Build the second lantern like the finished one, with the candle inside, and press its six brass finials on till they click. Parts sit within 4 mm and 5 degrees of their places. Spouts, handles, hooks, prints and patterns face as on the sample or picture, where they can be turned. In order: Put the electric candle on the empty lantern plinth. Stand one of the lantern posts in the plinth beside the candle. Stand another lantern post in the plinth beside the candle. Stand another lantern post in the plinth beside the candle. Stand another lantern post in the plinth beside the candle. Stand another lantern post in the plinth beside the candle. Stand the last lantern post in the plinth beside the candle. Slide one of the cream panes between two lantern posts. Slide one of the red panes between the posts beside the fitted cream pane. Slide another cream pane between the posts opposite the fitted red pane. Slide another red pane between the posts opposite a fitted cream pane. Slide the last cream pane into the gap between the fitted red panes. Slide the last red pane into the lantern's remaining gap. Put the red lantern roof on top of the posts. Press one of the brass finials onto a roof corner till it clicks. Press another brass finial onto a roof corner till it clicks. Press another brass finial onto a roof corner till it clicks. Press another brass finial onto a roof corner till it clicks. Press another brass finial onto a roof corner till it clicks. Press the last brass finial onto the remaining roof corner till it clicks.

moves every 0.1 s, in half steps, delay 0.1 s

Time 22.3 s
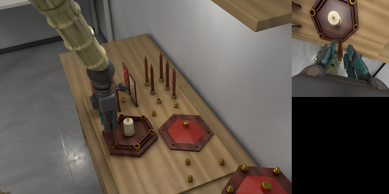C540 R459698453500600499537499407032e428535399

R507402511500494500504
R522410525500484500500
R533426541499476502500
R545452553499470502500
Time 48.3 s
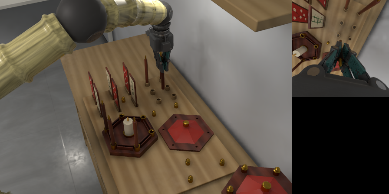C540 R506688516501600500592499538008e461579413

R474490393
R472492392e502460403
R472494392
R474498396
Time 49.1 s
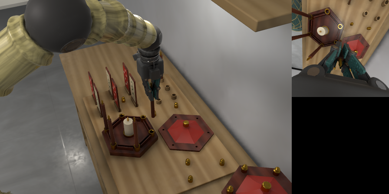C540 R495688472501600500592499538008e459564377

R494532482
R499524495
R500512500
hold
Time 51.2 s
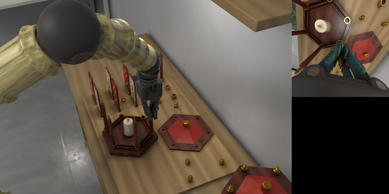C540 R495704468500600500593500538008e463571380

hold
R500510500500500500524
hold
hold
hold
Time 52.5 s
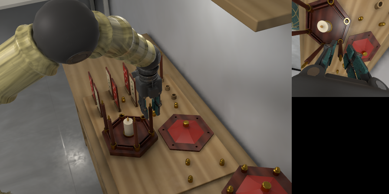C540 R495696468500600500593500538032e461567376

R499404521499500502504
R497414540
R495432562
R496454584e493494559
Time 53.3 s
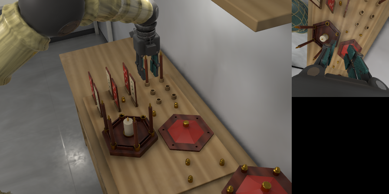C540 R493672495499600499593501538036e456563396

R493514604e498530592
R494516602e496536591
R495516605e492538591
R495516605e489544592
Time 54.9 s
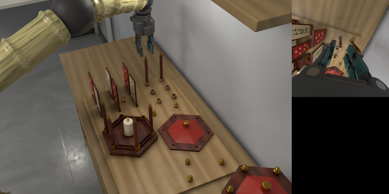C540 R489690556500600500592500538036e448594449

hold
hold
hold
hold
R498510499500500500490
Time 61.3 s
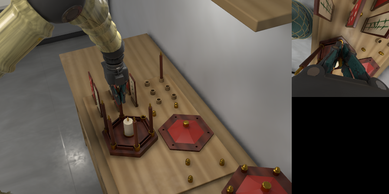C540 R464705492500600499593500538008e454564407

R500510500500500500524
hold
hold
hold
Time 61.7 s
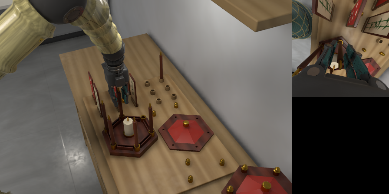C540 R464706492500600499593500538032e454564407

R497490501
R498484499
R500468500
R500446500
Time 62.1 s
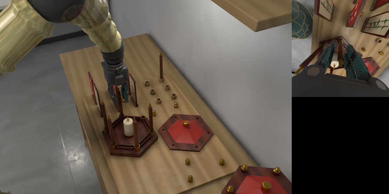C540 R464702492500600500593500538032e453562406

R499424502
R502410504e484466460
R508408514500500500504e486472466
R517414526e489480484
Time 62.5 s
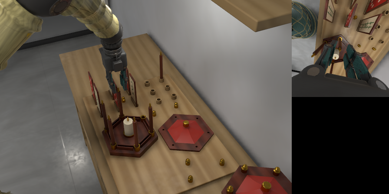C540 R465684494501600500593499538036e449555398

R529430545e493494508
R540450566e502512532
R548472578
R554490584
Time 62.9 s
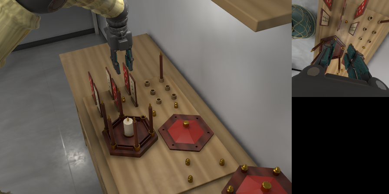C540 R473672507500600500592500538036e449557404

R551504585
R550510587
R553514586e511560574
R555518587e510568576
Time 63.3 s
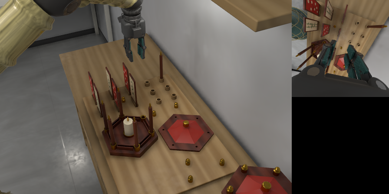C540 R484673525500600499592501538036e451568420

R553518586e505570580
R553518586
R553518586
R553522586
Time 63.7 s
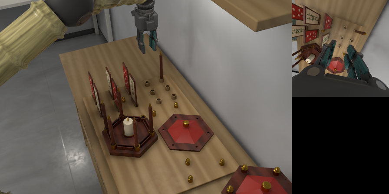C540 R495677544499600499592501538036e451584438

R549528581
R544534574
R536538559
R525542541
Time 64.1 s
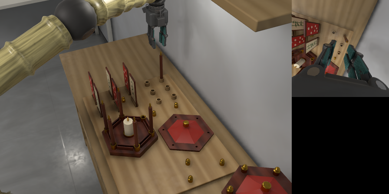C540 R505683560499600499592501538036e446606457

R514540523
R505530510
R502518504
R500508500
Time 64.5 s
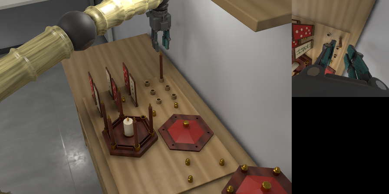C540 R507690563500600500592500538036e444615461

hold
hold
hold
hold
R500510500500500500490
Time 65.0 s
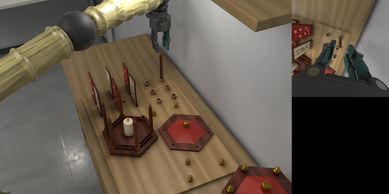C540 R507690563500600500592500538036e445614461

R500524500
R500544500
R500560500
R500564500
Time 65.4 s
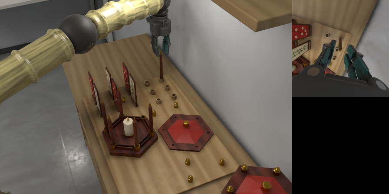C540 R507699563500600500592500538036e445619462

R500558500
R498542499
R498526499
R500514500
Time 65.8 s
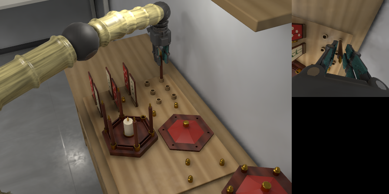C540 R507709563500600500592500538026e445624463

R500506500
hold
hold
R500498500500500500474
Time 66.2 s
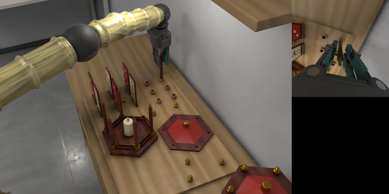C540 R507710563500600500592500538026e445625463

R499500502
hold
hold
R498498499
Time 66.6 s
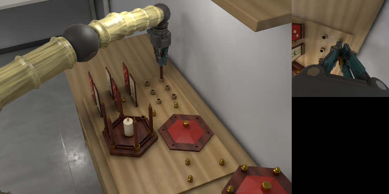C540 R507710563500600500592500538008e445625463

R500490500
R500476500e506492494
R499452497
R498434492
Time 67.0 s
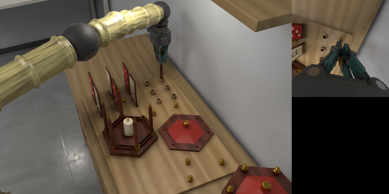C540 R507705563500600500592500538007e446622461

R492428474
R487436452
R481452428
R473468409499500502500
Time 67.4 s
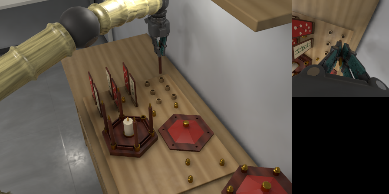C540 R504691553501600500592499538007e451602449

R468480401e530408401
R468486399e526422403
R471490398
R471492398
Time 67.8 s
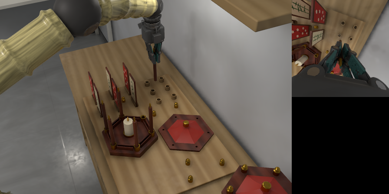C540 R498688531501600500592499538007e456583429

R469492397
R469492397
R471494398e506454413
R471500398e505462414
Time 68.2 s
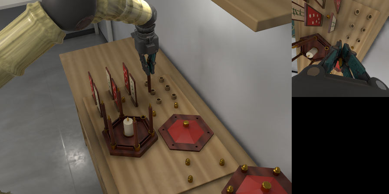C540 R492686509501600500592499538007e457570409

R473506406e502468424
R475514417
R482524440
R490534463
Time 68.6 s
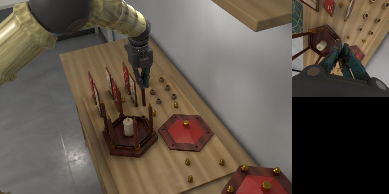C540 R487689492501600500592499538007e457565396

R494532482
R498524496
R500512500
hold
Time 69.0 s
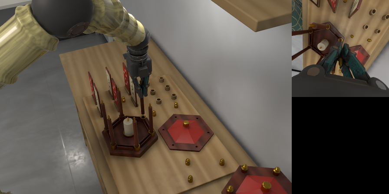C540 R486695489500600499592500538007e458566396

hold
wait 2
R497504501
R497510501
R500514500
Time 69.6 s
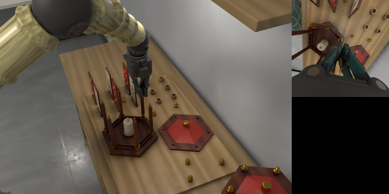C540 R486695489500600499593500538007e458567397

R500516500
R500520500
R497524501
R497524501
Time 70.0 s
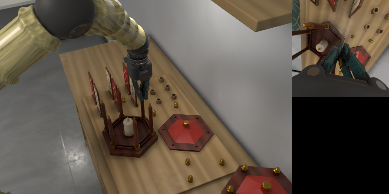C540 R486699489500600499593500538007e459568398

R498526499e510518503
R500526500e511520502
R501526498e507516504
R500518500e504510505
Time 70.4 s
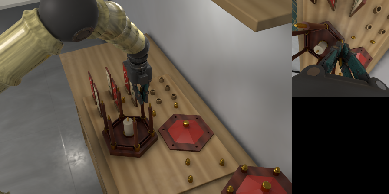C540 R486703489500600500592500538007e461571399

R498512499e502504504
Re502504504
R500510500
hold
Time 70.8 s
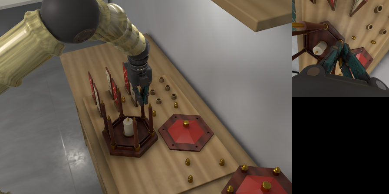C540 R486704489501600500593499538007e461571399

hold
R498510499500500500524
hold
R500508500
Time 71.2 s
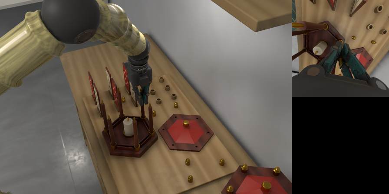C540 R486705489500600499593500538018e461572399

hold
hold
R500488500
R500474500
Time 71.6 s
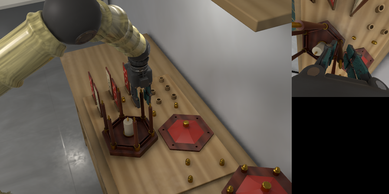C540 R486705489500600500593500538032e461572399

R499450502
R497430501
R500414500
R498410503500500500510
